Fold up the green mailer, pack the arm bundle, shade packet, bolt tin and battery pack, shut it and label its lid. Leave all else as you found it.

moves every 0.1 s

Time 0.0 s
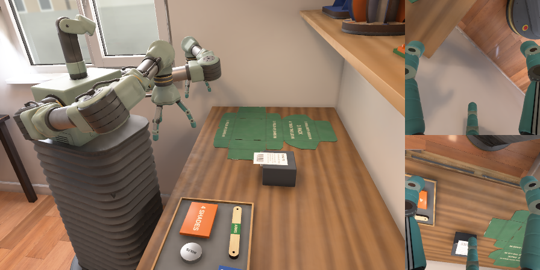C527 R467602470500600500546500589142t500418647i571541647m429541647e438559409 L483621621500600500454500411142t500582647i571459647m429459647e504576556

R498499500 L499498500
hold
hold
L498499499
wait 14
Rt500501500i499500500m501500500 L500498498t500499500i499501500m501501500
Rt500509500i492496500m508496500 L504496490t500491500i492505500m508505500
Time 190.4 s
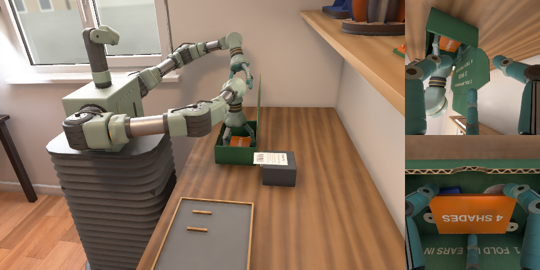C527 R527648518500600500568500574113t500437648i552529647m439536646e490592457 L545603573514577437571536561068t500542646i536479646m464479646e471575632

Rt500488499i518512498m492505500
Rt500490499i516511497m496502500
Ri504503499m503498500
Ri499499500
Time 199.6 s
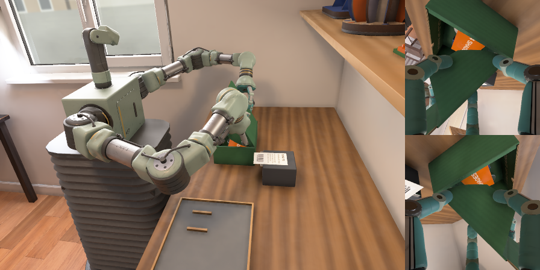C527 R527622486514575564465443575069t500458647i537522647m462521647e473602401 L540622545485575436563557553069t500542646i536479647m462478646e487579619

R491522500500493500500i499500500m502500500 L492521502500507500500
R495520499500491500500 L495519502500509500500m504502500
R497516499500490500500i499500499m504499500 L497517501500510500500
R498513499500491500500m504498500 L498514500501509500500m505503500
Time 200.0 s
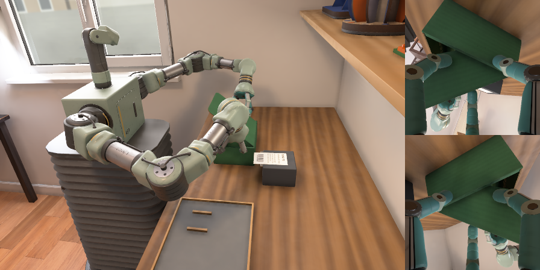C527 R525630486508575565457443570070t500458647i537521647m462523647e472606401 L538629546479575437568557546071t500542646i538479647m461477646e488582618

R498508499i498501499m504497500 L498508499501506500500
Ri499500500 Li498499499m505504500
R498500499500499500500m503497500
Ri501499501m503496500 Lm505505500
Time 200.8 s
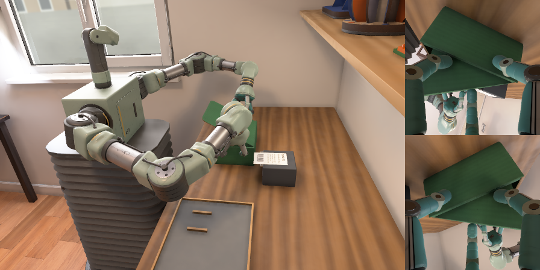C527 R524631486504575566455443569074t500454647i540523647m462521647e472607401 L537632546476575439570557542069t500542646i536479646m463478647e490583616

R489462496502507504500t500478500i522513500m475515500 L499500500
R485454499503508505500t500481500i518511500 Li499500501m505506499
R480450505502508505500
R477451512502508505500
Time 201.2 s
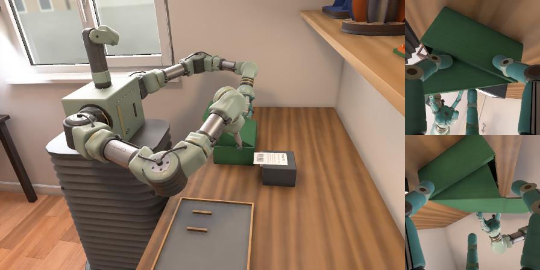C527 R520616485506574567466438571126t500429647i562536647m438535647e471600399 L537632546475575439570557542069t500542646i536479647m463478647e490583616

R475454521502507505500t500498500 Lm506506499
R475457527503507505500
R476462534503507505500
R478466538503508505500
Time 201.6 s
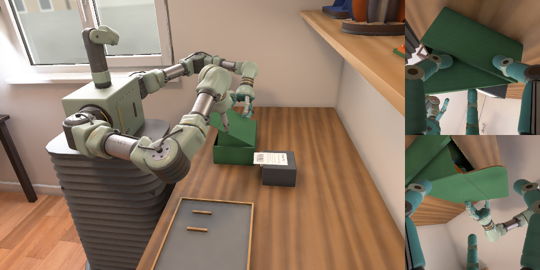C527 R511600494508573568476435572129t500427647i563537647m438536647e474592402 L537632546475575439570557542068t500542646i536479647m463479647e490583616

R479471543502508505500
R481475545502508504500
R484483545503508505500
R487490542503508505500 Li499499499
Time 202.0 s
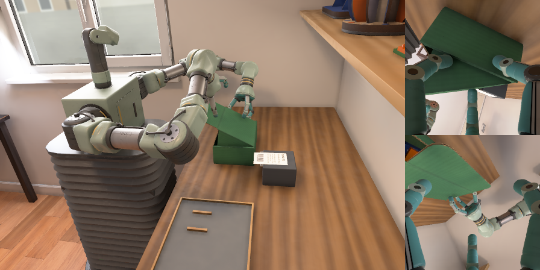C527 R504592510511572569488432572129t500427647i563537647m437536647e480586413 L537632546475575439570557542068t500542646i536479647m463479647e490583616

R491498534503508505500 Lm506506498
R493504526502508504500 Lm507506498
R496509516503508505500 L499499499
R497510509503507504500
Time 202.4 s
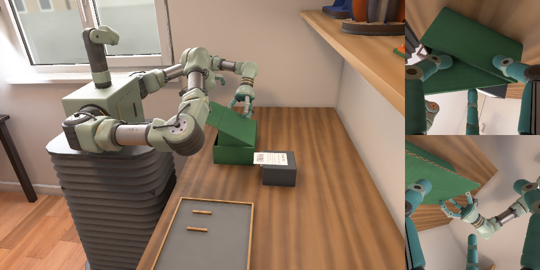C527 R502593521514570570499430571129t500427647i563537647m437536647e483586420 L537632546476575439570557542068t500542646i536479646m463479646e490583616

R498507503502505503500
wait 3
Li500500501
hold
R499499499 Lm506505499
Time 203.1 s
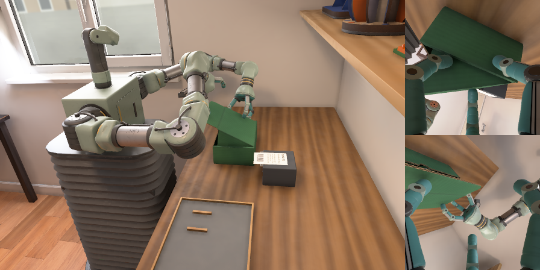C527 R501595522515570570504429570129t500427647i563537647m437536647e484588421 L537632546476575439570557542068t500542646i536479647m464480646e490583616

R500499499
Li500499500
Lm506504500
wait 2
R498501499
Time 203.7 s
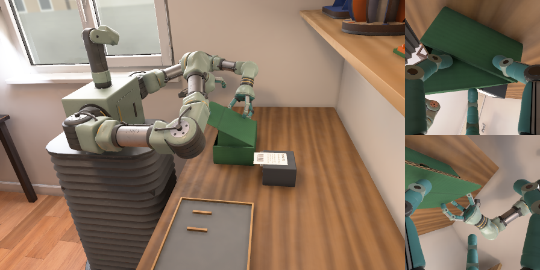C527 R502595522515570570504429570129t500427647i563537647m437536647e484588421 L537632546476575439570557542068t500542646i536479647m464480647e490583616

R497502500 L499498500m506503499
R497504500 L500489501502502497500
R496504500 L501478503504506495500
R496504500 L503466500507510492500m503501499
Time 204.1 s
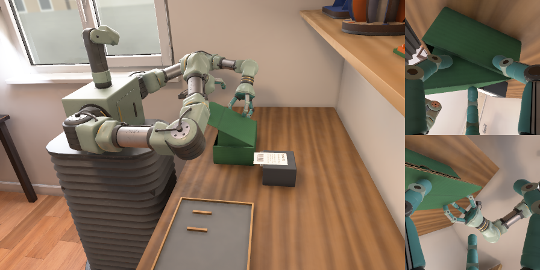C527 R501596522515570570504429570129t500427647i563537647m437536647e484589420 L538629547476577441573555541064t500542646i536479647m469482646e490581616

R496504500 L505460493509513489500m497498500
R496504500 L508462482510514488500m495497501
R496504500t500500499 L511468471510515487500m495497501
R496504500 L513478462510515488500
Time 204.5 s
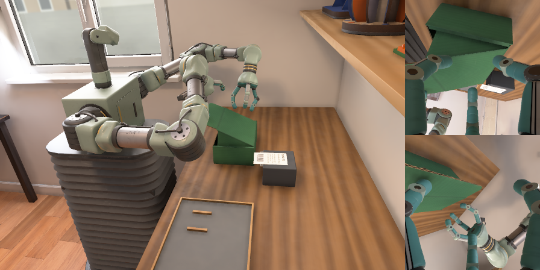C527 R500598523515570570504429570129t500428647i563537647m437536647e484590420 L541617542478586454586539533067t500542646i536479647m465480647e494570606

R496504500t500499499 L513487457510515487500
R496504500 L512496455510515487500
R496504500 L510502455510515487500
R496504500 L509507455509515488500
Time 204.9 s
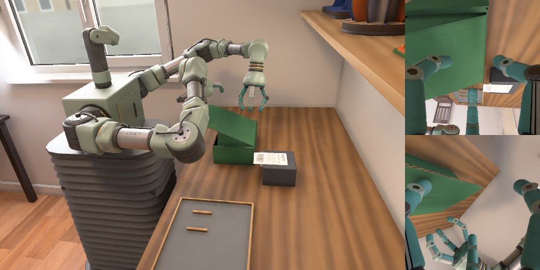C527 R499600523515570570504429570129t500428646i563537647m437536647e484591420 L546614527485594470596522520068t500542646i536479647m464479647e500563589

R496504500 L508512456509515488500
R496504500 L507517459509515487500
R496504500t500498500 L505520464510514487500
R496504500 L502521471510515487500
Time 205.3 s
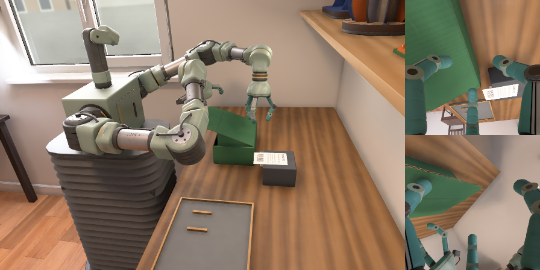C527 R499602523515570570504429570129t500428646i563537647m437536647e484593420 L550620513495599484600506503068t500542646i536479647m464479647e503562573

R496504501 L500520478509515487500
R497504501t500498500 L499518485509515487500
R497504501 L498516490509514488500
R497504501 L498514495506509492500
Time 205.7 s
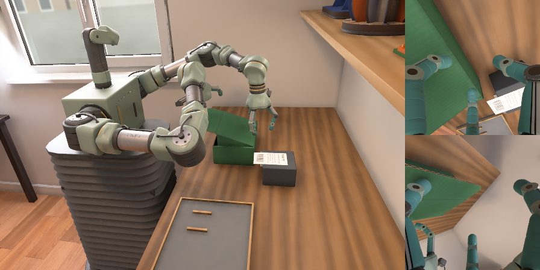C527 R498603523515570570504429570130t500427647i563537647m437536647e484594420 L551628506508600496598491484068t500542646i536479647m464479647e504562566

R496506501 L498511497
R493518501t500499500 L499510500
R490531502 L499509500
R490539502 L499507500
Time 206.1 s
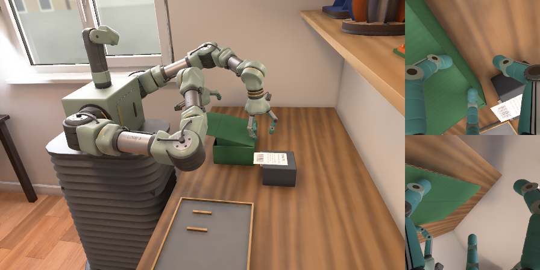C527 R496609523515570570504429570130t500426647i563537647m437536647e483598419 L551631506512599498597488480068t500542646i536479646m464480647e504564565

R493538502 L499507500i501500500
R497534501
R499530500t500500501
R499527500t500501500e495517496 Li500500501m499499501
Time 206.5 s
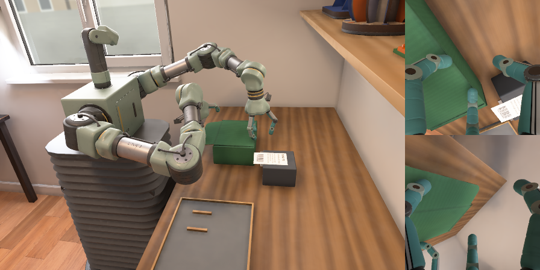C527 R494622524515570570504429570129t500427647i563537647m437536647e482608418 L551631506511599498597489480068t500542646i537479646m465480646e505564565

R499527500t500499500 Le500501498
R500526501t500497499 Lm498498501
R501524501t500494499
R501522500t500493498 Li499500501
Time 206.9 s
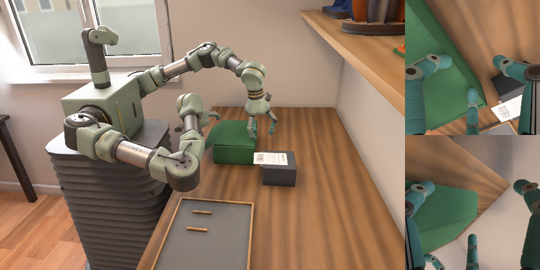C527 R494631524515570570504429570127t500431648i563537647m437536647e480613417 L551631506511599498597489480068t500542646i537479646m464480646e504563564

R501518500t500493498 Li499500502
R501511499t500494498
hold
L499506500500501499500m498498501
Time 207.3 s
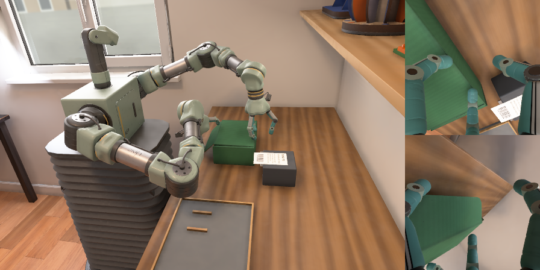C527 R494636524515570570505429570130t500426646i563537647m437536647e479617417 L551631506511599498597489480068t500542646i536479646m464479646e504563564

hold
hold
Li501501501
R502499500e497517505
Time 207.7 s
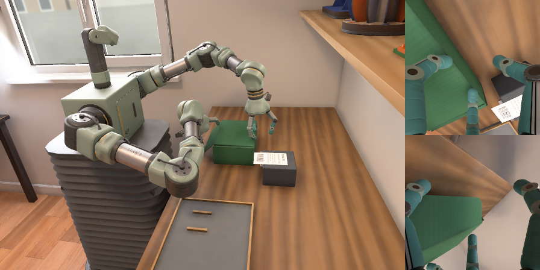C527 R494636524515570570505429570130t500426646i563537647m437536647e479617417 L551631506512599498597488480068t500542646i536479647m464480646e504563564

Re495531512
Re493540518
Rt500498500e492540521 Lm498497502
Rt500499500e491539523
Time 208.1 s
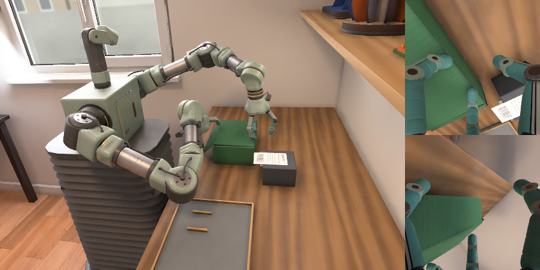C527 R494636524514570570505429570130t500425646i563537647m437536647e477629422 L551631506512599498597488480068t500542646i536479647m464480646e504563564

Re491537525
Re491534527 Li501501501m498496501
R505497499t500499500e494523521
R501500498500500500500 L500500499
